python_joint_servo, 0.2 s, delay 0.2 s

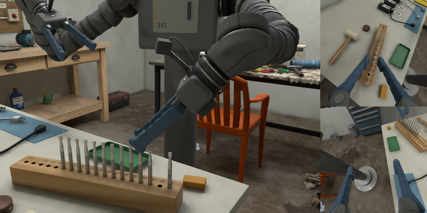R joints 17 52 6 125 -112 118 -71, 386 -239 252, 5 75 -66, 98 -16 -12, 124. L joints 68 24 -50 47 122 -92 141, 732 149 142, 15 -67 -72, -98 -22 1, 25. Camera 1197 368 367, -89 -35 -30, -36 93 0
right.servo_j([0.293, 0.915, 0.112, 2.174, -1.950, 2.055, -1.232])
right.gripper.move(0.124)
left.servo_j([1.182, 0.422, -0.876, 0.818, 2.124, -1.613, 2.467])
left.gripper.move(0.025)

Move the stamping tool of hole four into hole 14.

left.servo_j([1.119, 0.376, -0.856, 0.713, 2.084, -1.544, 2.323])
